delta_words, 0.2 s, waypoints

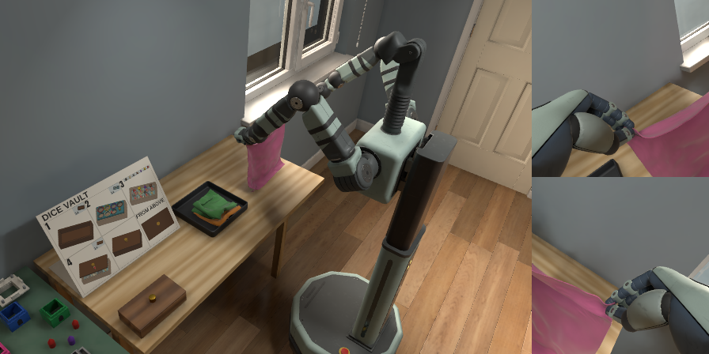R 151 948 1620, -35 88 -33, -85 -14 51, 0, tips 14 37 103, 20 43 105, 4 41 104, -8 36 47. L -2 946 1415, 17 89 42, 77 15 -62, 0, tips 14 -37 102, 19 -45 105, 6 -44 104, -9 -36 47. Base. Camera 1194, 5 62 79, 100 -8 0

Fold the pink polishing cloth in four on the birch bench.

R left 8 down 9 away 6 tipaway 1 tipleft 1t500511495i498493497m500497498r500499501 L left 8 down 10 away 6 tipaway 1t500490496i499505497m500506497r500500500
